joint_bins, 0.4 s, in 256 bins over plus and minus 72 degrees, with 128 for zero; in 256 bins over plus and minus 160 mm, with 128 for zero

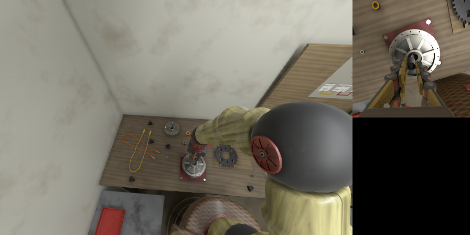R joints -35 0 36 120 1 24 35, 334 214 169, -1 0 -100, -1 -100 0, 16. Torso joints 295. Base. Camera 41 217 975, 53 20 -82, 35 -94 0

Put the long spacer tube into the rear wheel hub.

129 129 130 129 128 125 127 0 128 128 128 128
